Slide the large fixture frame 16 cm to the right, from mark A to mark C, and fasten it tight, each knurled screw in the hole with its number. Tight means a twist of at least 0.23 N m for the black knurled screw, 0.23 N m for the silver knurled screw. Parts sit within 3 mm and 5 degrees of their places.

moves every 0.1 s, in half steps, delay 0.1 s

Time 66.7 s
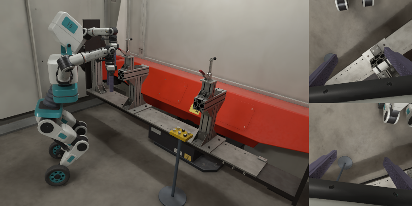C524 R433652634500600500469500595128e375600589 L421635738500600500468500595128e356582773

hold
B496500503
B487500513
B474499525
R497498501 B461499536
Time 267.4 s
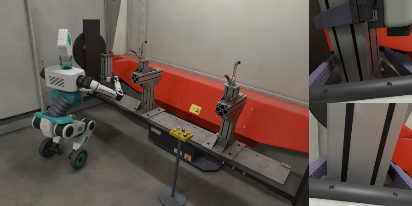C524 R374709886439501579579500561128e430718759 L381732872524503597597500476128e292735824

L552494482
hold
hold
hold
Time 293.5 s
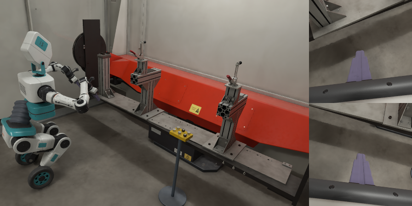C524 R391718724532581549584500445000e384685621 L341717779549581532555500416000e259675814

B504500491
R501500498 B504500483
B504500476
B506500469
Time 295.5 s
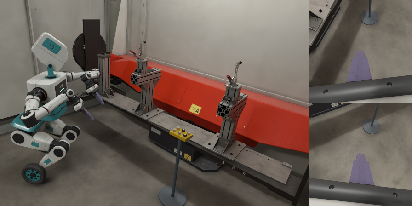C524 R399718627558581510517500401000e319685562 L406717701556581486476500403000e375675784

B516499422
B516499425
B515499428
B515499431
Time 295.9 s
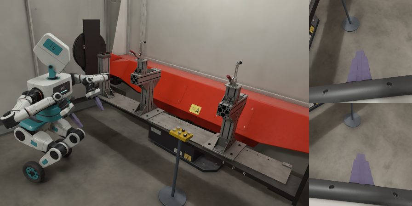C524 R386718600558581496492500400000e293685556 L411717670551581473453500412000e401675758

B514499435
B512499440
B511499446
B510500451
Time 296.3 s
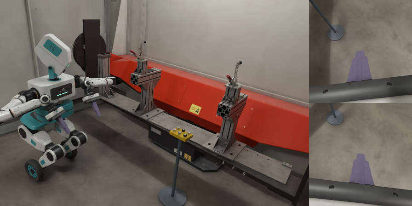C524 R371718581556581484472500404000e270685557 L409717644545581463436500423000e418675732

L502500501 B509500457
B508500463
B507500470
R502500501 L499500502 B505500476
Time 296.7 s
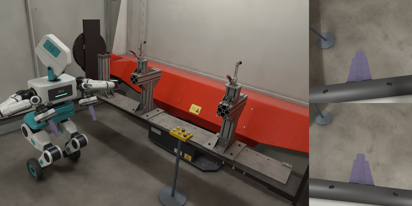C524 R358718570553581476459500409000e255685560 L405717628539581457426500432000e425675714

B503500483
R502500501 L501500503500498500500 B502500490
hold
B504500500
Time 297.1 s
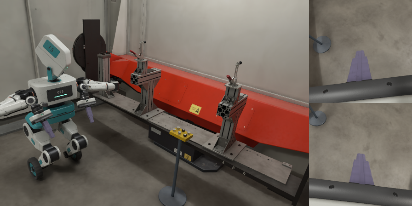C524 R353718566552581473454500411000e250685561 L403717621537581455423500436000e428675706

B510500500
B516500499
B521500498
B527500498
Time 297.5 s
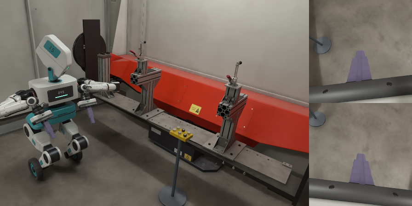C524 R356718563552581473454500411000e253685559 L405717618537581455423500436000e431675703

B533500498
B538500497
B542500496
B546499496
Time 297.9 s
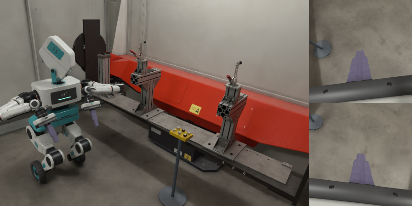C524 R366718553552581473453500412000e262685550 L416717608537581455423500437000e442675693

B551499497
B555500496
B559500496
B562500496
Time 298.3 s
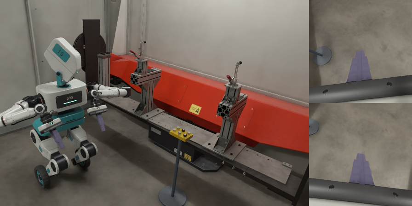C524 R381718537551581472452500412000e277685535 L431717592536581455422500437000e458675676

B564500495
B566500495
B569500495
B571499495
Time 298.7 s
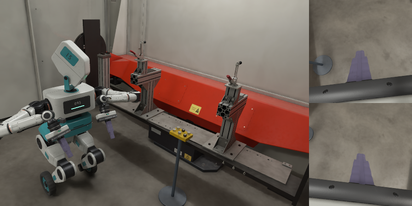C524 R400718517551581472451500413000e297685516 L451717571536581454421500439000e479675654

B571499495
B571500495
B571500495
B571500495
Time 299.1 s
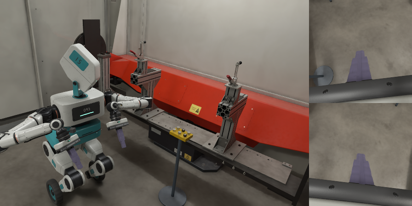C524 R421718494550581471450500414000e317685495 L473717547535581453420500440000e502675630

B570499495
B569499495
B567500495
B564500495
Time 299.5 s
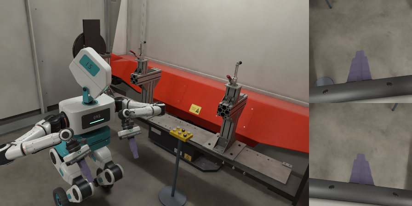C524 R441718471550581470448500414000e338685473 L494717523534581453419500441000e525675606

B561500495
B558500496
B555500496
B551500496
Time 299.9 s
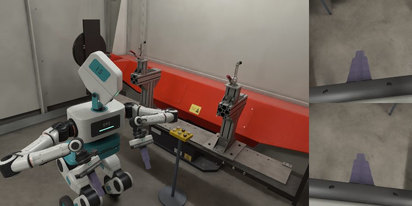C524 R459718450550581469447500415000e355685454 L512717502533581453418500442000e544675584

B546500497
B542500497
B537499497
B532499498
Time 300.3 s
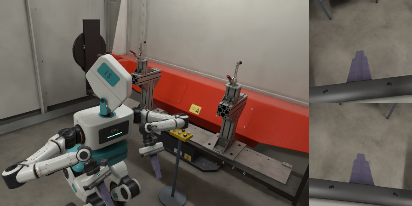C524 R472718434549581469446500416000e369685439 L526717485533581452418500443000e559675567

B526500498
B520501498
B515500499
B509500500
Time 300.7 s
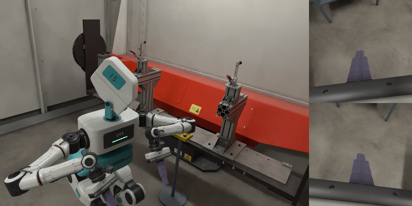C524 R479718425549581469446500416000e376685431 L534717476533581452417500444000e567675557

hold
hold
hold
hold
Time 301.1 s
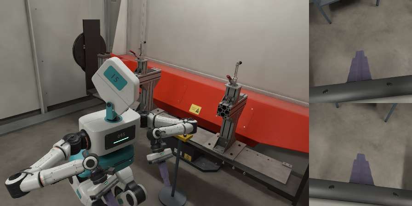C524 R481718424549581468446500416000e377685429 L535717474533581452417500444000e569675556

hold
B502500500
B508500501
B517500501
B526500501
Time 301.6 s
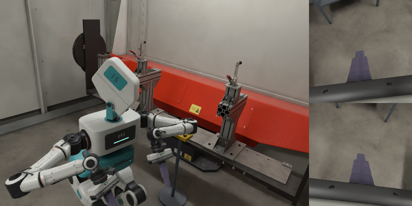C524 R481718423549581468446500416000e378685428 L536717473533581452417500444000e570675555

B534500502
B541500503
B547500503
B553500503
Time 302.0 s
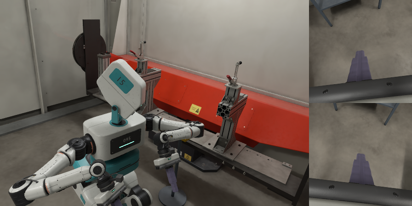C524 R492718412549581469446500416000e389685417 L546717463533581452418500443000e579675545

B558500504
B562501505
B565501504
B568500504
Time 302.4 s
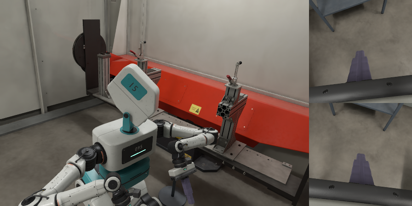C524 R511718394550581469447500415000e408685398 L565717446534581452418500442000e597675528

B568500504
B567500505
B566500505
B564500504
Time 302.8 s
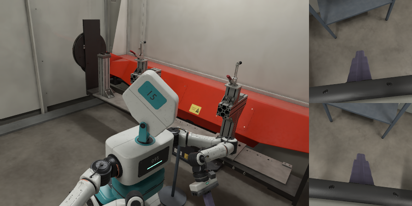C524 R534718373550581470448500414000e431685375 L587717425534581453419500441000e618675508

B560500504
B555501504
B550501503
B543500502
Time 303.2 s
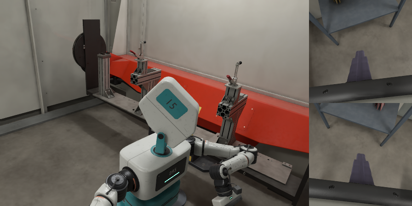C524 R555718354550581471450500414000e452685355 L607717407535581453420500440000e637675490

B536500502
B529500502
B521500502
B512500501
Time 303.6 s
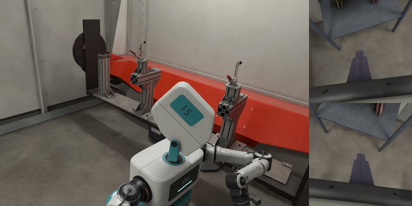C524 R568718343550581471450500413000e465685343 L620717396535581454420500440000e649675479

B504500501
B500500505
B501500512
B503500520
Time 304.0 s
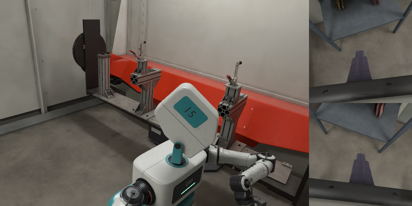C524 R571718341551581471451500413000e468685340 L622717394536581454421500439000e651675478

B505500527
R502500501 B506500534
L502500501 B508500541
L501500503 B509500548
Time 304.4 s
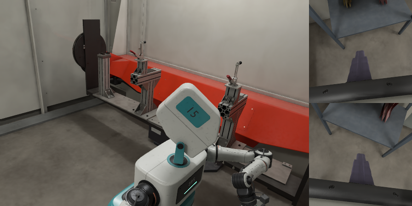C524 R582718344553581476458500409000e479685335 L629717401539581457426500433000e651675487

B509500554
B509501559
B510501563
R501500503 B511501568
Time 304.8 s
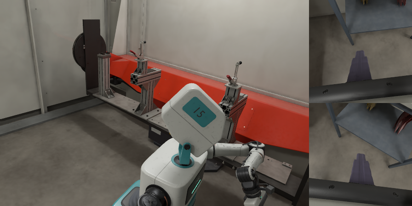C524 R605718352556581485474500404000e505685326 L642717417546581464438500421000e649675505

B512501572
B513501575
B513501578
B513501580
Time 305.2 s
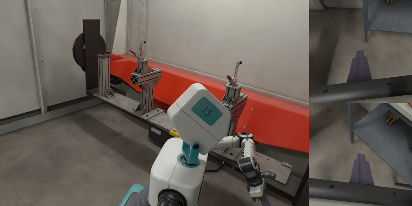C524 R632718369558581498496500400000e541685322 L654717440553581475457500410000e641675528

B513501581
B513501581
L499500502 B513501581
B513501580
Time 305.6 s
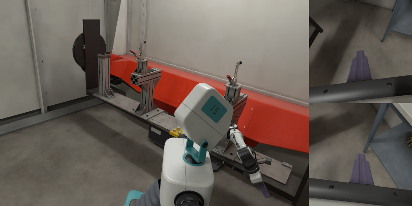C524 R658718395557581512521500402000e581685327 L661717470557581489481500402000e627675551

L500500500 B513501578
B513500575
B512500572
B511501569
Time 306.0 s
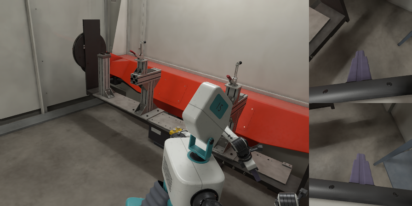C524 R676718426552581526544500410000e618685341 L660717499558581503505500400000e608675570

B510501565
B510501560
B509500554
B508500548
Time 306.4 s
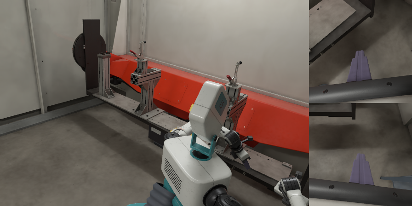C524 R684718454546581536561500421000e645685359 L654717522556581515526500403000e588675581

R501500498 L501500498 B507500541
B506500535
R501500498 B505500528
B503500521
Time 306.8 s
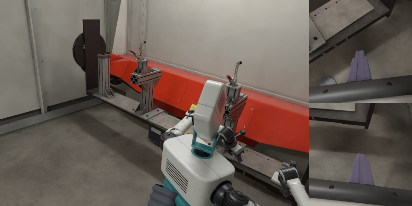C524 R687718473541581541571500430000e661685373 L648717537554581522538500408000e575675586

B502500514
R499500497 L503500499
R501500498 L503500499
hold
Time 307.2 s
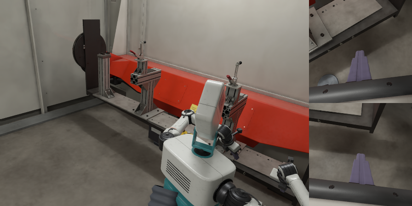C524 R687718479539581543574500433000e665685379 L646717541553581525542500409000e571675587

hold
R512482510508496496500
R525458522518492491500
R537432530526486485500
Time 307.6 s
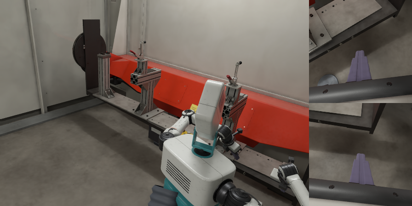C524 R688716480539580546575501434000e665685378 L646717541553581525542500409000e571675587

R546412533532484478500
R547398531535482473500
R542394528536482471500
R533394527536482471500
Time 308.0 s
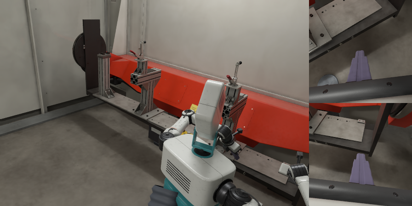C524 R697698487543561567583503444000e661684372 L646717541553581525542500409000e571675587

R522396530535482473500
R510404536536480478500
R497416543538478485500 L503500499500502500500
R482434553539476495500e508506509 L513500491498508493500
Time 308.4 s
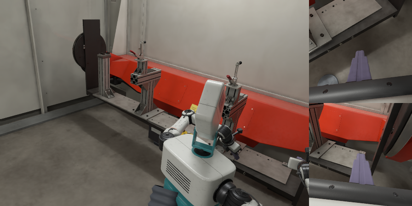C524 R702675494541531586590500457000e659685369 L646717541553581525542500409000e571675587

R470448562538474506500 L527502481496516486500
R462466568539474516500 L541498471496526478500
R455480570540472527500 L548494467497530470500
R453488569539472537500 L549488471497528461500
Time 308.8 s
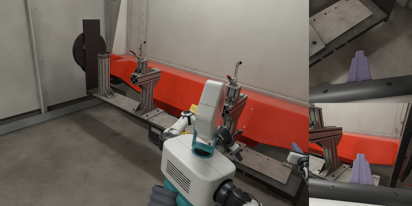C524 R697663507523505597596513476000e662688374 L652717537563576516531494405000e569678589

R456494568538472545500 L544482480500524458500
R458498567537474551500 L534482492502514461500
R466498563537474557500 L525488506499504462500
R472496556535476561500 L517498520494490467500
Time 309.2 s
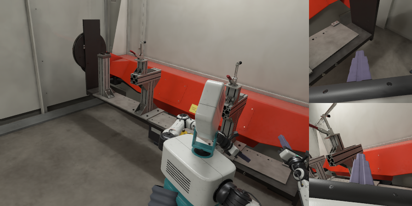C524 R687661522505481598587548505000e668701388 L662714533584554504512489401000e562687592

R482498553534478565500 L509510530486478472500
R493496550533480569500 L503520539475468478500
R506500548532482571500 L500530548467458479500
R517502545531484570500 L497532549458450479500
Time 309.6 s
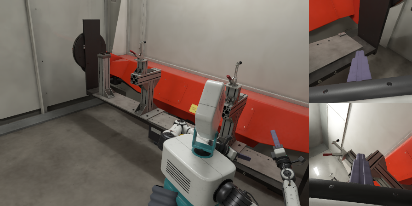C524 R683661535504457590550579535000e664723408 L664716539592536513523475406000e558699591

R530508545529488570500 L495534551454448479500
R541516544524490570500 L493530550451448476500
R550526543522494570500 L491524550449446474500
R556536542519498569500 L490520547450446472500
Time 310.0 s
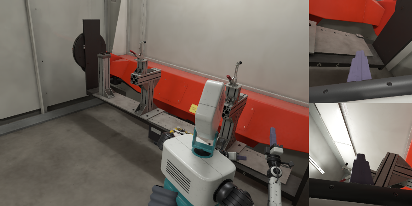C524 R689663545522446581499583556000e654737429 L663723550588530537547440435000e559715585

R560546544515500567500 L492516548453448469500
R562554542510502564500 L492510548454448465500
R561562540506504561500 L494506546455448463500
R560570537503506559500 L496502547456448461500
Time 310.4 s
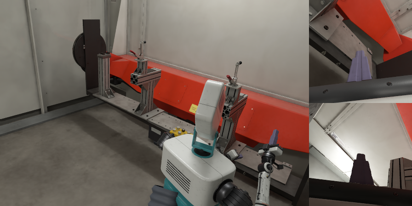C524 R702672555548455575460565565000e645740443 L661727561575528560546413483000e562728575

R558576535497508556500 L496498547458448460500e528526456
R551582531494510553500 L498496547459448458500e532516458
R547584525490510551500e507474531 L501496551459448458500
R542586519488510551500e513472527 L505498552460450460500
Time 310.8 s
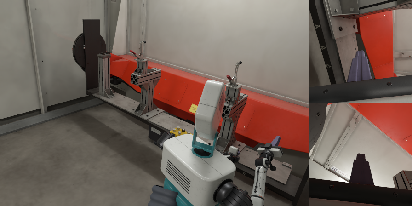C524 R715689563567480572440543568000e643737453 L660727572556530577514405528000e569734565

R536588513485510548500 L507500550459452464500
R529586507484510545500 L510504549456454467500
R525584501482510545500 L514508544454456473500
R518584495481510542500 L516518536454462479500
